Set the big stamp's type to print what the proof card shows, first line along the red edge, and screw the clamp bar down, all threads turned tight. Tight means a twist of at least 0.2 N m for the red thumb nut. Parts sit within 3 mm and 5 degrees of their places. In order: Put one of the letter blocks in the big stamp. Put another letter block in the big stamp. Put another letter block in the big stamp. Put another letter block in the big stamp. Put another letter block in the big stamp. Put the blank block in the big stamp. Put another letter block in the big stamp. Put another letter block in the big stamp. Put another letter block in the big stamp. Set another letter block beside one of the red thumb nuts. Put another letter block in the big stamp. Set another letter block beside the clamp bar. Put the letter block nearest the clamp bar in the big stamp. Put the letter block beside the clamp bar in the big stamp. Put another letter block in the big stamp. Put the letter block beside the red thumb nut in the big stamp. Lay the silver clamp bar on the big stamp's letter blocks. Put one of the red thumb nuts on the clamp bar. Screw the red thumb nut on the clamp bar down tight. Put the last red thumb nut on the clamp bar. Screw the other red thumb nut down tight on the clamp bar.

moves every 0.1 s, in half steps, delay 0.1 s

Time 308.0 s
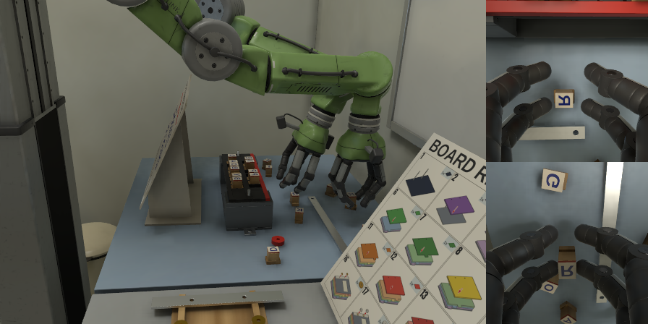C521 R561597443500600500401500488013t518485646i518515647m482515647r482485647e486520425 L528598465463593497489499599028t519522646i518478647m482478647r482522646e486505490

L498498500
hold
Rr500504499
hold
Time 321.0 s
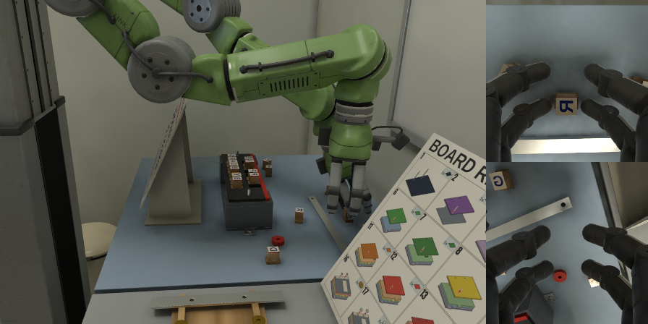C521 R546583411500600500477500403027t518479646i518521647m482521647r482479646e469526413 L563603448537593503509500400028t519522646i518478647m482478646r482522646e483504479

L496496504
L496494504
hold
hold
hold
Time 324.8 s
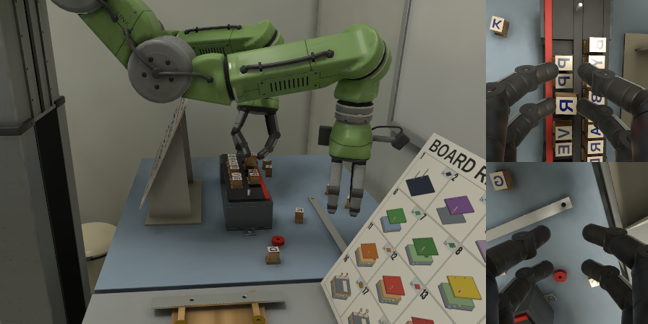C521 R546583411500600500477500403027t518479647i518521647m482521647r482479646e469526413 L508579464493592461401489491015t519516647i518485647m482483647r482516647e437521509

L498500500
L498512500500498498500m500505498r500495498
L498526500502494498500m500506498
L498528502
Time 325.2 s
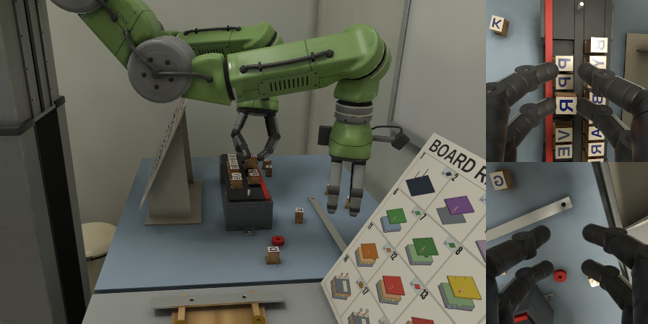C521 R546583411500600500477500403027t518479646i518521647m482521647r482479646e469526413 L507581464494592462401490490015t519516647i518485647m482484647r482516647e437521509

L498520502500498500500
L498512500
L498508500m500506498
L500504500
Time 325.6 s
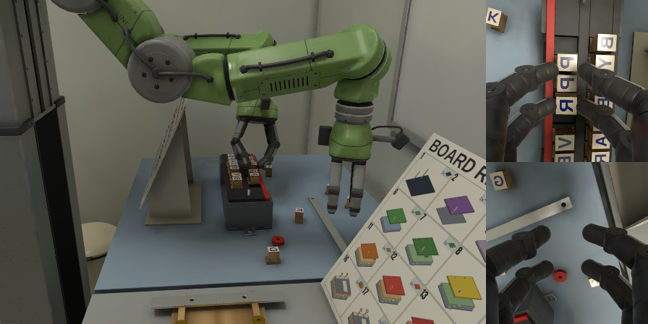C521 R546583411500600500477500403027t518479646i518521647m482521647r482479646e469526413 L508585464495592462401489488015t519516647i518485647m482484647r482516647e437522509

L502502502r500494498
L500504502500500494500
L494506500500500490500m500507498
L492504500500500490500
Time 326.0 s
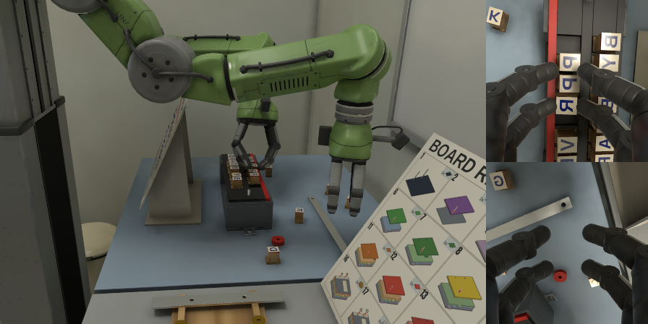C521 R546583411500600500477500403027t518479646i518521647m482521647r482479646e469526413 L508586464497592462401492488015t519516647i518485647m482484647r482516647e436523509

hold
hold
hold
hold
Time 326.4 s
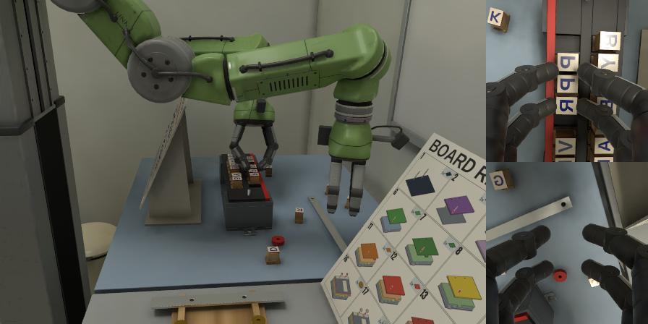C521 R546583411500600500477500403027t518479647i518521647m482521647r482479646e469526413 L507586464500593462401495488015t519516647i518485647m482484647r482516647e434523509

hold
Lt500504500i500495500m500502498r500499498
Lm500501498
Lm500500499r500500499
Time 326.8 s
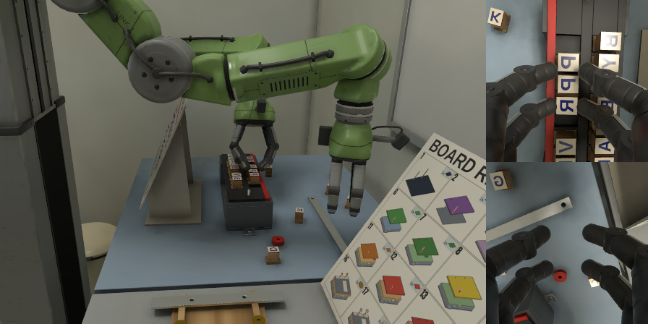C521 R546583411500600500477500403027t518479646i518521647m482521647r482479646e469526413 L507586464500593462401495488021t519519647i518481647m482484646r482517646e434523509

Lm500500499r500500499
Lm500499500
Lr500501500
L498496500m500499500
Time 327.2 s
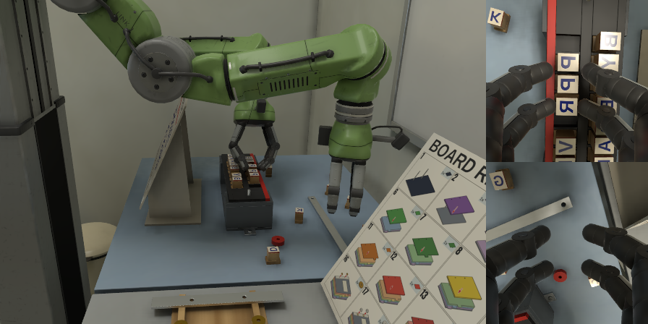C521 R546583411500600500477500403027t518479646i518521647m482521647r482479646e469526413 L507586464500593462401495488024t519520647i518480647m482482645r482518645e434523509

L498488500m500498501r500502501
L500474500502500500500r500502501
L504456500504502500500m500498501
L528446501510508500500
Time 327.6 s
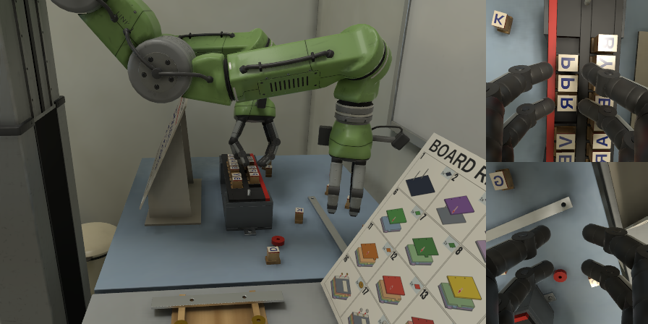C521 R546583411500600500477500403027t518479646i518521647m482521647r482479646e469526413 L508581464500593463401495488024t519520647i518480647m482481646r482520646e434522509

L572450501522516501500
L610460499534524499500e634468450
Re502504500 L624468497542532498500e645460438
L624472497546536494500
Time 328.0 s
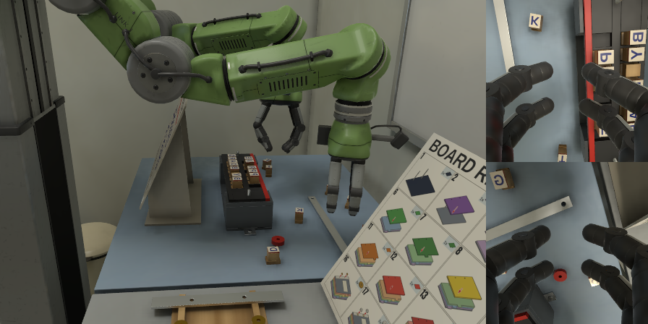C521 R546583411500600500477500403027t518479646i518521647m482521647r482479646e469527413 L527574464495599484400496504024t519520647i518480647m482480647r482520646e458516500

L624472497548536490500
L620472499547536486500
L616472499543534482500
L602476501535530484500
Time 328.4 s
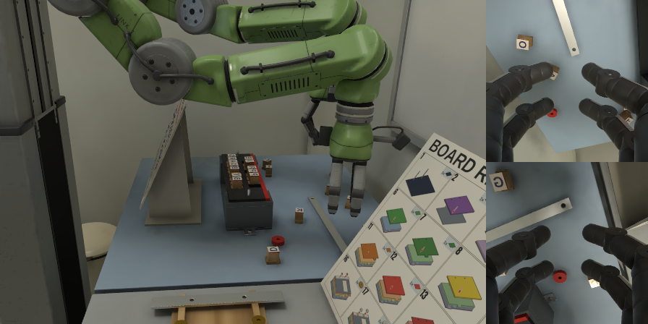C521 R546583411500600500477500403027t518479646i518521647m482521647r482479646e469527413 L553568465502598517404498528024t519520647i518480647m482480647r482520646e481502486

L582482502525522485500
L554488502515514489500
L524496503
hold
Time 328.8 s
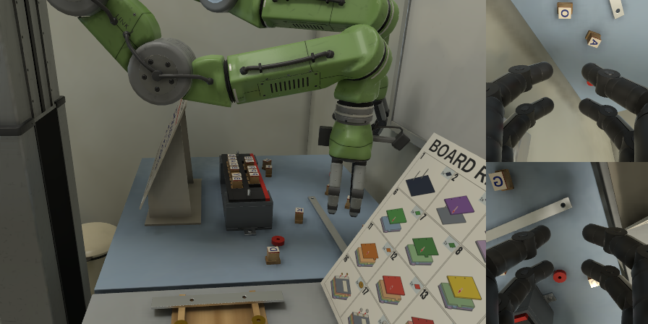C521 R546583411500600500477500403027t518479646i518521647m482521647r482479646e469527413 L566566465511595529407499538024t519520647i518480647m482480647r482520646e490493480

hold
L496498502
R490490498t500499500m500501500r500499500
R476476491
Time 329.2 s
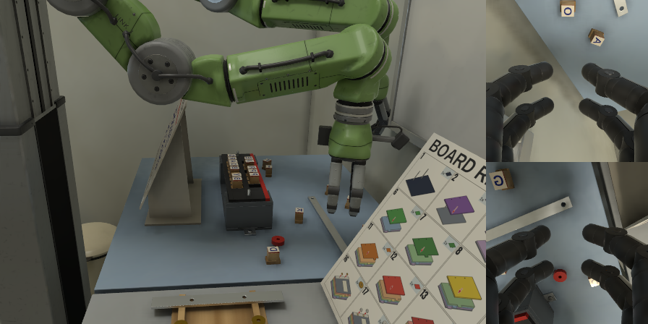C521 R546582411500600500477500403027t518478647i518521647m482521647r482479646e469527413 L566566465512595528407500538024t519520647i518480647m482480647r482520646e490494481

R457460484
R441444479
R429434475
R427432475
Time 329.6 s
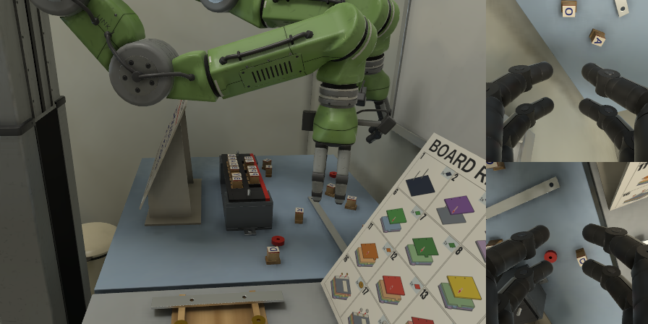C521 R535572406501600500477501403028t518478647i518521647m482522647r482478647e459527412 L567566465512595528407500538024t519520647i518480647m482480647r482520646e490494481

R437440477e458472498 Le504500500
R453454484e468466499 Le502502500
R468470489e482472499 Le502502500
R484486495
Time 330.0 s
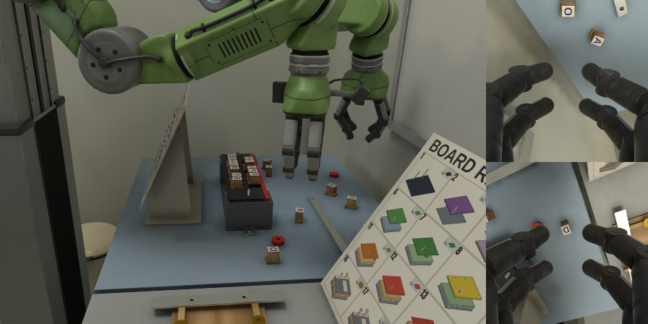C521 R525562402501600500477501403028t518478647i518521647m482522647r482478647e451522412 L566566465512595528407500538024t519520647i518480647m482480647r482520646e490494481

hold
hold
hold
R498500502 L496500502
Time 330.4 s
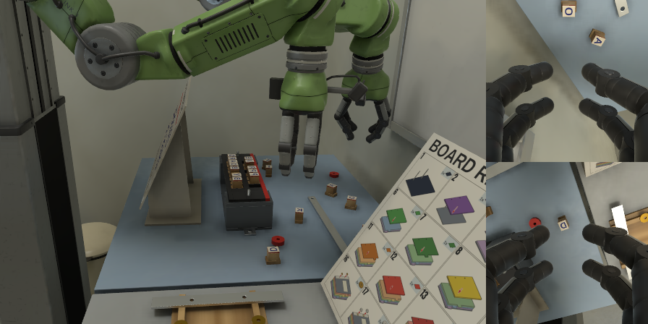C521 R524562402500600500477500403028t518478647i518521647m482522647r482478647e451521412 L567566465512595528407500538024t519520647i518480647m482480647r482520646e490495481

R496510502e504512498 L496510502e506500498
R498524502e502522500 L496524502e506508496
R498530502e502526500 L496530502e506516498
R498526502e502524500 L498524502e504518498
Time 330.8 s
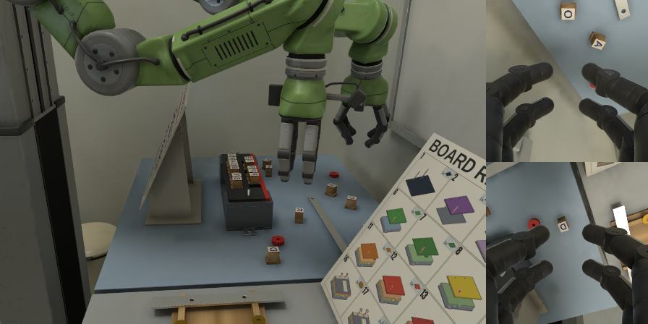C521 R524566402500600500477500403028t518478647i518521647m482522647r482478647e451525412 L566570465512595529407500538024t519520647i518480647m482480647r482520646e490497480

R498520502e502522500 L498520502e504520498
R498520502e502522498 L498520504e504520498
R496520502e504522498 L496520504e504520498
R496522502e504522498 L496520502e504520498
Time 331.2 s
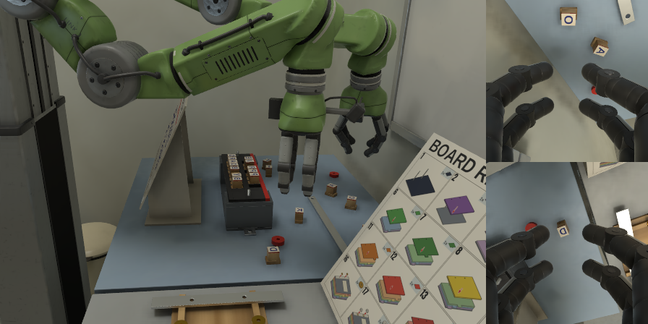C521 R524570402500600500477500403028t518478647i518521647m482522647r482478647e451528412 L566574465512595528407500538024t519520647i518480647m482480647r482520646e490500480

R498520502e504522498 L496520502e504520498
R498520502e504522498 L498518502e504520498
R498522502e504524498 L498522502e504520498
R498522502e504524498 L496522502e504522498
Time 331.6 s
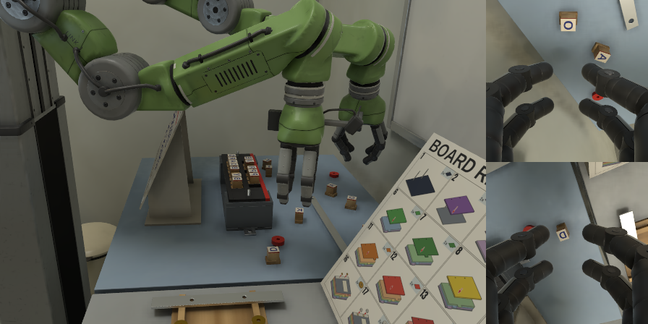C521 R524576402500600500477500403028t518478647i518521647m482522647r482478647e451535412 L567580465512595528407500538024t519520647i518480647m482480647r482520646e490506480

R498520502e504522498 L496520502e502522498
R498520502e504522498 L498520502e504520498
R498522502e504524498 L496522502e504520498
R498520502e504522498 L496520502e504520498
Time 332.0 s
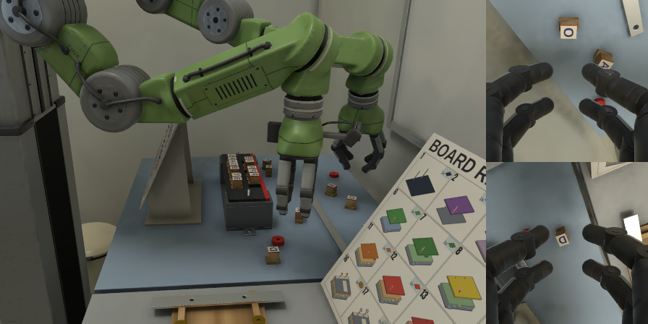C521 R524580402500600500477500403028t518478647i518521647m482522647r482478647e451538412 L566584465512595528407500538024t519520647i518480647m482480647r482520646e490509480

R498518502e502520498 L498518502e504520498
R498522502e502522498 L498520502e504520498
R498524502e502524498 L496522504e504522498
R498520502e504522498 L496520502e502520500
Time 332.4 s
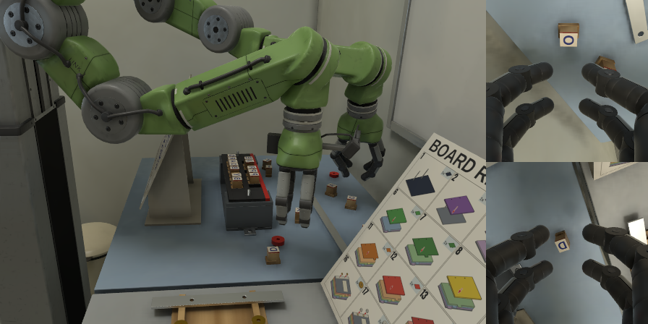C521 R524585402500600500477500403028t518478647i518521647m482522647r482478647e451543412 L566589465512595528407500538024t519520647i518480647m482480647r482520646e491514480

R498516502e504520498 L496518502e504520498
R498518500e504520498 L498518502e504518498
R498522500e502522498 L498520502e504520498
R498522502e502524498 L498522502e504520498
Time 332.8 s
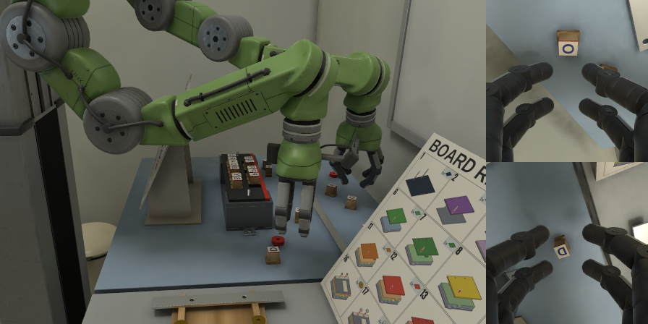C521 R524590402500600500477500403028t518478647i518521647m482522647r482478647e451548412 L566594465512595528407500538024t519520647i518480647m482480647r482520646e490520480

R498522502e502524500 L496522502e504522498
R498520502e502522498 L496520502e502520500
R498516502e504518498 L496514502e502520500
R498506502e504514498 Le502518500
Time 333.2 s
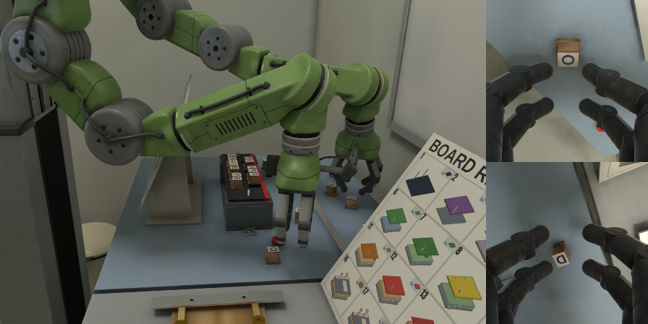C521 R524594402500600500477500403028t518478647i518521647m482522647r482478647e451553412 L566598465512595528407500538024t519520647i518480647m482480647r482520646e490525480

hold
hold
hold
Re504502498 Le504498498
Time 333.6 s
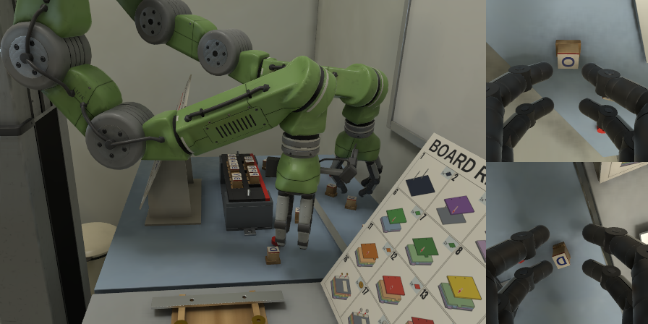C521 R524594402500600500477500403028t518478647i518521647m482522647r482478647e451554412 L566598465512595528407500538024t519520647i518480647m482480647r482520646e490526481

hold
hold
L498512506500498500500t500502500i500498500m500498500r500502500e506510500
L498524508e508506500
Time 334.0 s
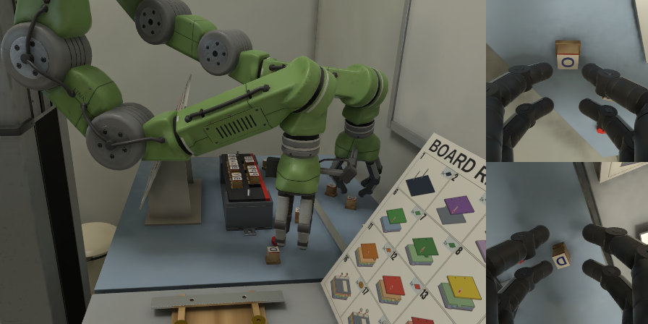C521 R524594402500600500477500403028t518478647i518521647m482522647r482478647e451554412 L566599465512595529407500537025t519520647i518479647m482480647r482520646e490527481

L498526506500498500500e510498498
L500514502e508490496
Le506496498
hold
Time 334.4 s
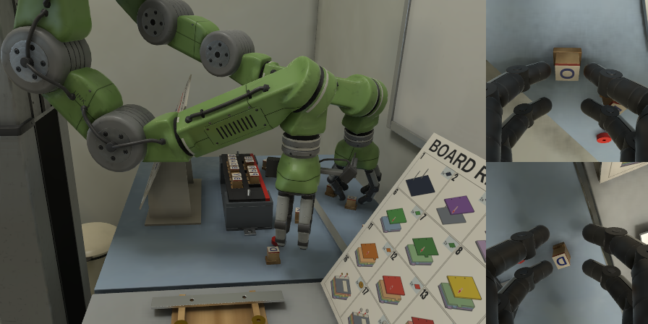C521 R524594402500600500477500403028t518478647i518521647m482522647r482478647e451555412 L566604466511595529407500536028t519522647i518478647m482478647r482522646e491527480

L498498502
hold
hold
Lt500497500i500504500m500503500r500498500
Lt500494500i500506500m500505500r500496500
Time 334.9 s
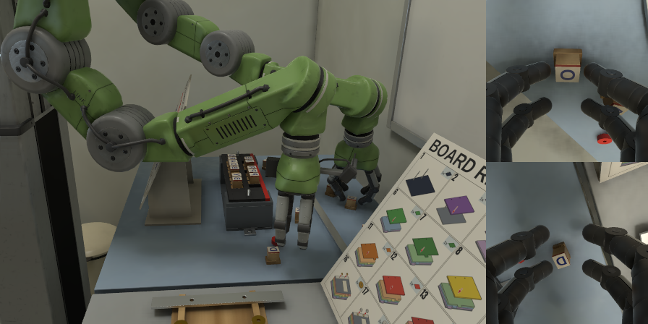C521 R524594402500600500477500403028t518478647i518521647m482522647r482478647e451555412 L567604466511595529407500537028t519522647i518478647m482478647r482522646e491527480

Lm500505500r500496500
Lt500496500i500504500m500505500r500496500
Lt500497499i500505498m500504499r500496499
Lt500492497i500513495m500511496r500490497
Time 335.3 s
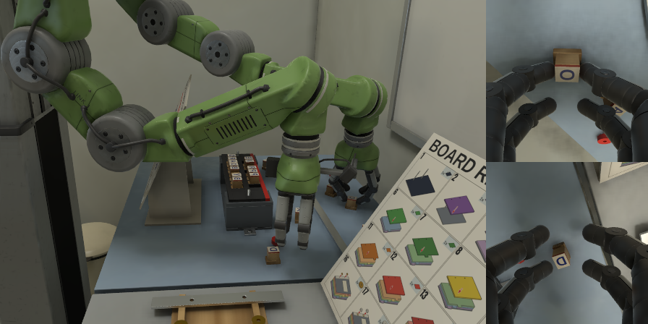C521 R524594402500600500477500403028t518478647i518521647m482522647r482478647e451555412 L567604466511595529407500537018t519516647i518483647m482484647r482517646e491527480

Lt500488495i500517493m500515494r500486494
Lt500490496i500514495m500509496r500491496
Lt500491497i500512496m500503499r500497499
Lt500493498i500510497m500499501r500501501
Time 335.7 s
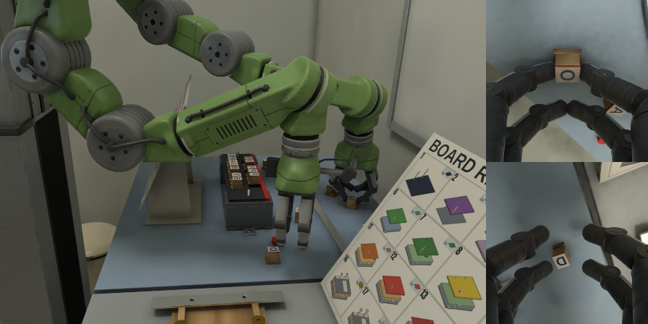C521 R524594402500600500477500403028t518478647i518521647m482522647r482478647e451555412 L567604466511595529407500537015t519515647i518484647m482494643r482508643e491527480

Lt500494498i500509497m500498501r500502501
Lt500495499i500507498m500496502r500504502
R498490502e502492500 L496490502t500496499i500505499m500495502r500505502e502490500
R498478502e502480500 L496478502t500497499i500504499m500495502r500505502e502478500
R498462502e502464500 L498462502m500496501r500504501e502462498
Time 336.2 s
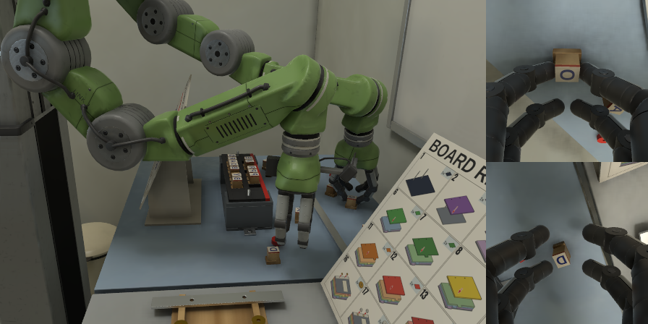C521 R524592402500600500477500403028t518478647i518521647m482522647r482478647e451553412 L567602466511595529407500537016t519516647i518483647m482489645r482513645e491525480

R496452502e502456500 L496450502i500504499m500497501e502456500
R496440502e504448500 L496440502t500498499i500503499r500502501e500454500
R498442502e504448500 L496444502m500498500e500452500
R498448500e504450500 L496448504e502450500
